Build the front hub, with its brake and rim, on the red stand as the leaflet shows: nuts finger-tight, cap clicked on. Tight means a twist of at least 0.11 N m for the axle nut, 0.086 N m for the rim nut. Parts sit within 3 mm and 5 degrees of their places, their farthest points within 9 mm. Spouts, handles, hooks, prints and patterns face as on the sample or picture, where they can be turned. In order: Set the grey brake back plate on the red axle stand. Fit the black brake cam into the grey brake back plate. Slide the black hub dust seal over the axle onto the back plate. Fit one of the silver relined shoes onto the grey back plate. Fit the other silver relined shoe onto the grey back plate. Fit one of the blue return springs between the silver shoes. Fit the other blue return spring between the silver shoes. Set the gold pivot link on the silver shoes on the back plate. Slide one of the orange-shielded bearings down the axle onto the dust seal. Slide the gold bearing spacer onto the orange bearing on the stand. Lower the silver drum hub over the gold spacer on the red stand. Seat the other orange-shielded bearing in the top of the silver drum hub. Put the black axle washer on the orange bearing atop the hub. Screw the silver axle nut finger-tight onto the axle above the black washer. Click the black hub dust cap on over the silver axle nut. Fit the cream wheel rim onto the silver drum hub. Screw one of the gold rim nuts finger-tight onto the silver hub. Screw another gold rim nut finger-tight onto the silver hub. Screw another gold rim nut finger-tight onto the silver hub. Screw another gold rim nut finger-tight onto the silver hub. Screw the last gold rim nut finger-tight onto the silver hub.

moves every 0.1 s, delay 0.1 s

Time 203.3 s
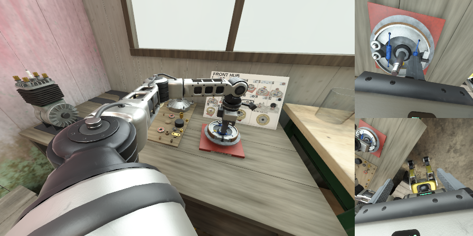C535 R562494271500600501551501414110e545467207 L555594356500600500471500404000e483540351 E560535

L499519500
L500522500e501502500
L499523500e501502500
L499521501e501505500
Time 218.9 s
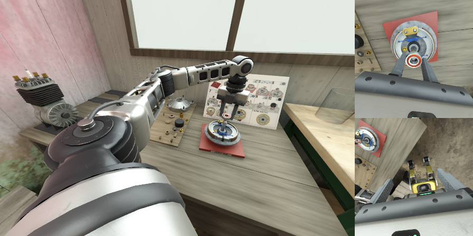C535 R562494271500600501551501414110e545467207 L557578363500600500579500438039e488534351 E560535

L499510500
L500519500
L500523500
L500524500
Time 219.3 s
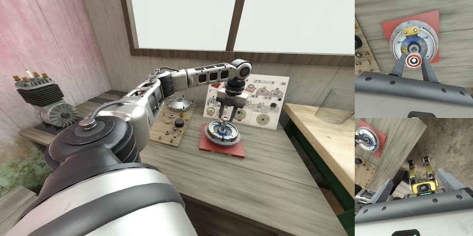C535 R562494271500600501551501414110e545467207 L557582363500600500579500438039e487536351 E560535

L500523500e497505500
L499524500
L499522500
L499517500
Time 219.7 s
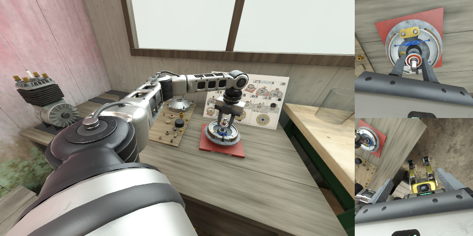C535 R562494271500600501551501414110e545467207 L557590363500600500579500438039e486539351 E560534

L500513500
L500514500
L500514500
L500514500
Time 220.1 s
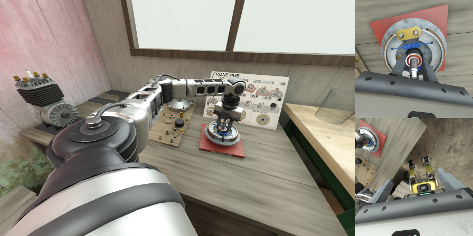C535 R562494271500600501551501414110e545467207 L557597363500600500579500438039e486541351 E560535

L500515500
L499514500
L499507500
L499500500
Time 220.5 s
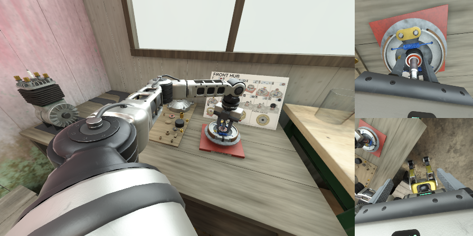C534 R562494271500600501551501414110e545467207 L558597364500600501579500438039e487541351 E560534

L500498500
hold
L500498500
hold
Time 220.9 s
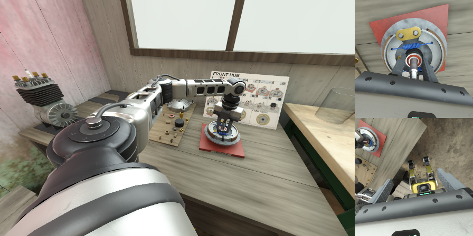C535 R562494271500600501551501414110e545466207 L557596363500600500579500438039e486541351 E560535

hold
L500499500
L501501499500500500510
L501501499500500500509
L501498500
L500483500
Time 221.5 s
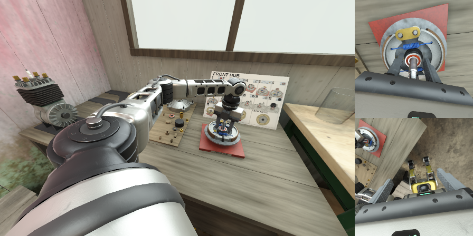C535 R562494271500600501551501414110e545467207 L557597363500600500579500438048e486541351 E560535

L500466500
L500457500
L499458501500500500494e502483501
L494469506e498485500
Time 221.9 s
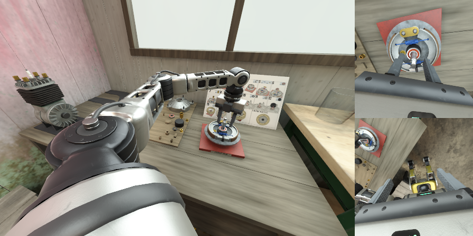C535 R562494271500600501551501414110e545467207 L557585363500600500579500438048e487537351 E560535

L486481514500501500500
L475493525500503500500
L467500534500504500500
L464507537500503500500
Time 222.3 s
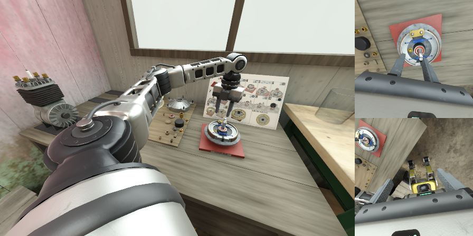C535 R562494271500600501551501414110e545466207 L553576367500600500578500437042e483533351 E560535

L464511537500503500500
L465515536500504501500
L465516536500504500500
L466518535500503500500
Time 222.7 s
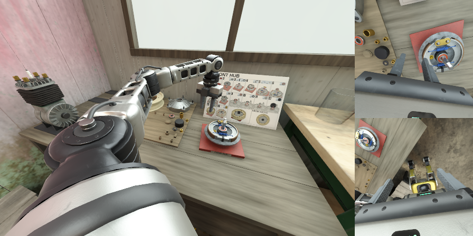C535 R562494271500600501551501414110e545466207 L536580385500600500574500432042e473535352 E560535

L466519535500503500500
L467521534501504500500
L467522534501503500500
L469522531500503501500e502503500
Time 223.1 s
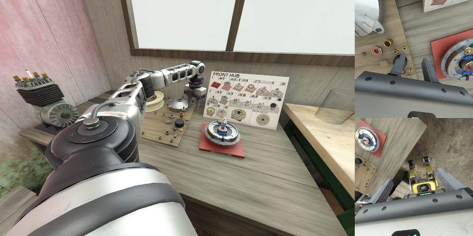C535 R562494271500600501551501414110e545466207 L522588399500600500570500429042e468537351 E560535

L472521528500503501500e506503500
L479516522501503500500e505503500
L485512515
L493506508
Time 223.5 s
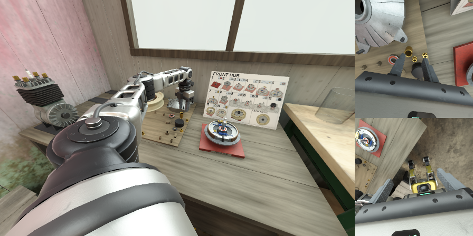C535 R562494271500600501551501414110e545466207 L510596411500600500567500426042e470539352 E560535

hold
L500500500
hold
L500502500
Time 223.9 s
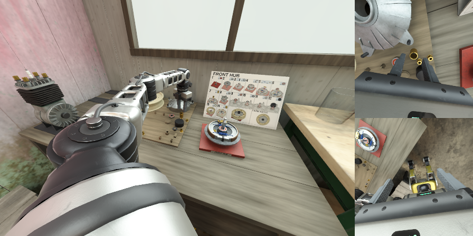C535 R562494271500600501551501414110e545467207 L508598413500600500567500426042e471539352 E560535

L500510500
L500519499
L500522499
L500518500
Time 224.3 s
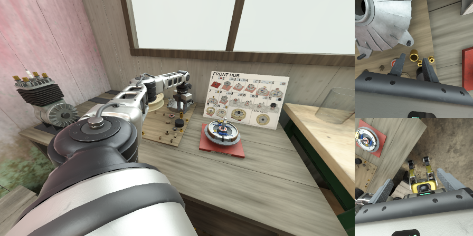C535 R562494271500600501551501414110e545467207 L508602413500600500567501426042e471541352 E560535

L500510500
L500504500
hold
hold
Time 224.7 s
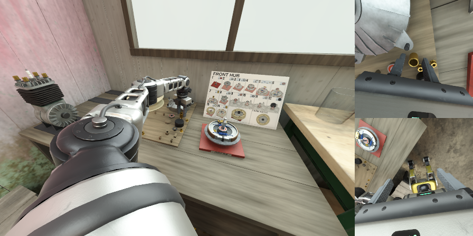C535 R562494271500600501551501414110e545467207 L508607413500600500567500426042e472543351 E560535

L500500500500500500460
L500500500500500500460
L500500500500500500467
hold
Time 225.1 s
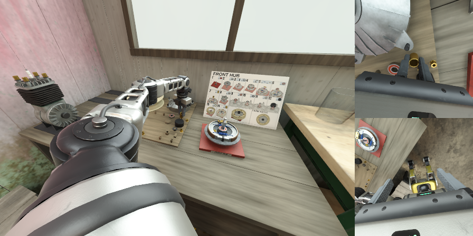C535 R562494271500600501551501414110e545467207 L508607413500600500567500426023e472543351 E560535

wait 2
L500498500
L500492500
L501485499
L506479494
L512476487500501500500
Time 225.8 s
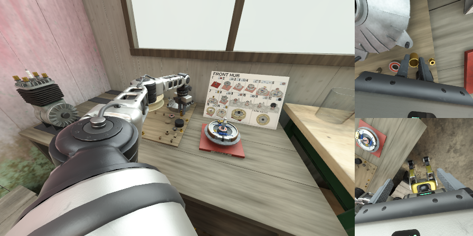C535 R562494271500600501551501414110e545467207 L508604413500600500567500426023e471542351 E560535

L522473478500503500500
L529472471499503500500
L533472467499503500500
L534473466500503500500e502491501
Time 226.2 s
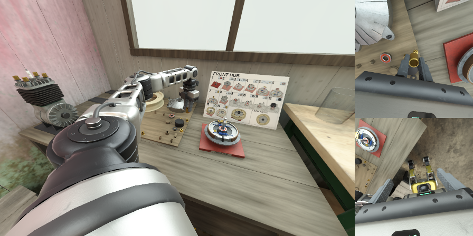C535 R562494271500600500551500414110e545467207 L517593404500600500565501424023e468538351 E560535

L534475465500504500500e506491501
L534476465499504500500e511492500
L535478464499504500500
L536479464500504500500
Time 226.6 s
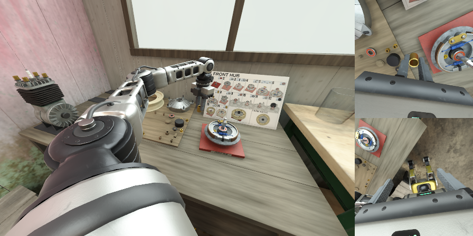C535 R562494271500600500551500414110e545467207 L533581388499600500560501420023e470535352 E560535

L536481463500504500500
L536483464499503500500
L535488465499503500500
L532493467500503500500
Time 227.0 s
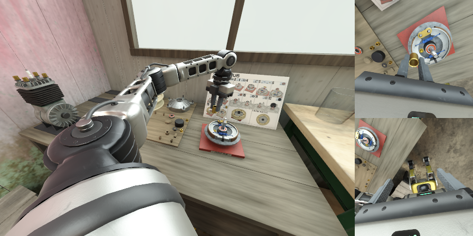C535 R562494271500600500551500414110e545467207 L546574374499600500556501417023e480533352 E560535

L524502476500503500500
L514508486e508500498
L506507494
hold
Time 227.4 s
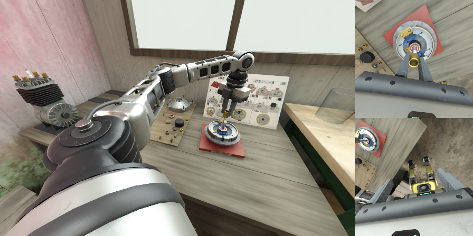C535 R562494271500600501551501414110e545467207 L557573364499600500553501415023e488532351 E560534

hold
hold
L500502501500500499500
L500504501
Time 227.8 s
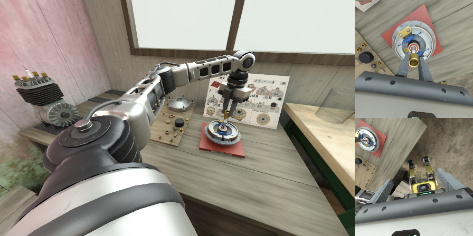C535 R562493271500600501551501414110e545467207 L557574363499600500553500415023e488532351 E560535

L500510501
L500517500
L499522500
L499522500
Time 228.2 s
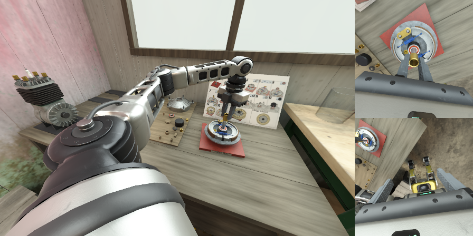C535 R562493271500600501551501414110e545467207 L557578363500600500553500415023e487534351 E560535

L500521500
L500518500
L500515500
L499513500
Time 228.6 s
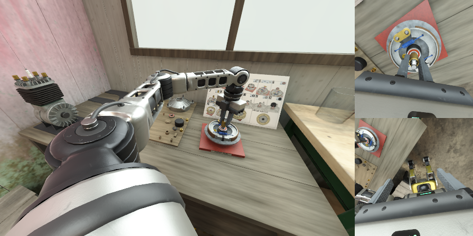C535 R562493271500600501551501414110e545467207 L557587363500600500553500415023e486537351 E560535

L500508500
hold
hold
hold
L500501500500500500510
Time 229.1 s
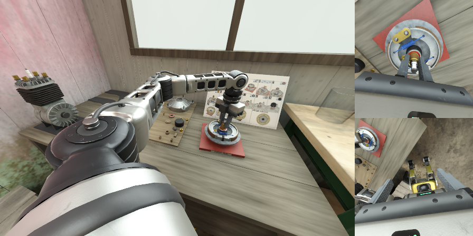C535 R562493271500600501551501414110e545467207 L557590363500600500553500415023e486538351 E560535

L500501500500500500509
hold
hold
L500494500
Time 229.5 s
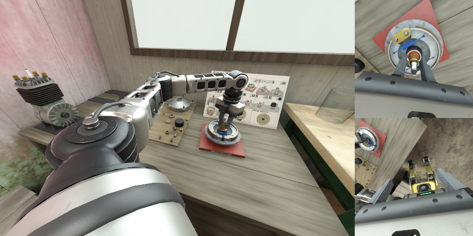C535 R562493271500600501551501414110e545467207 L557590363500600500553500415032e486538351 E560535

L500483500
L498474503500503500535
L494472508499507501500
L489474515498512503500
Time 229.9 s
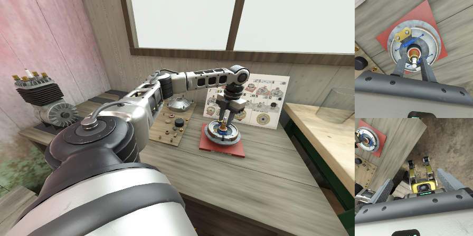C535 R562493271500600501551501414110e545467207 L557584364500600500552500414050e486536351 E560535

L486477521498516505500e502487499
L484481523499518505500
L483487524499519505500
L482493525499519506500
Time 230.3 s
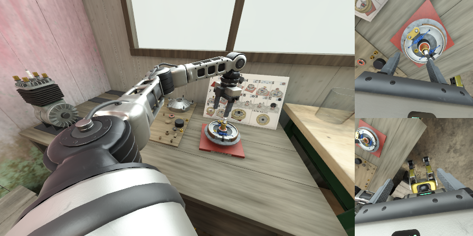C535 R562494271500600500551500414110e545466207 L552575370495600498536500407067e487532351 E560535

L483496525499519506500
L483498525500519506500
L482499525501519506500
L482500526501519505500
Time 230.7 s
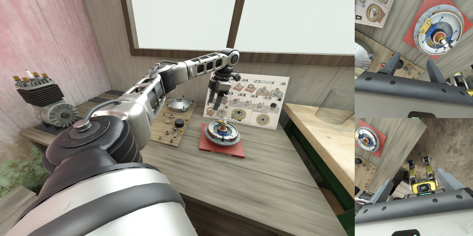C535 R562494271500600501551501414110e545466207 L544572382486599499505500400067e488531350 E560535

L483501526501520505500
L483502526501520505500
L484502526502519505500
L483503526502519505500
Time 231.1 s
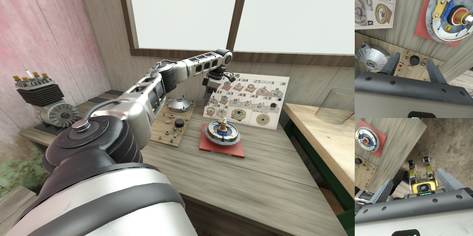C535 R562494271500600501551501414110e545466207 L536573393479598506476500403067e489530350 E560535

L483503526502519506500
L483504527503519505500
L484504527503519504500e494498501
L484505527503519504500e493499501
